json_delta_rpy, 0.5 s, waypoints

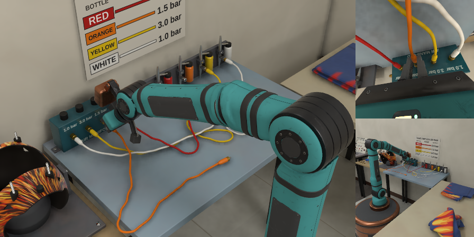R 695 28 60, 61 2 -79, -3 100 0, 13. Camera -301 602 992, 60 -50 -62, -65 -76 -1

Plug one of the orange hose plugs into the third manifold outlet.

{"arm": {"position": {"x": 10.7, "y": -1.8, "z": -1.7}, "rotation": {"roll": 0.0, "pitch": 0.1, "yaw": 0.0}, "grip": 0.00}}
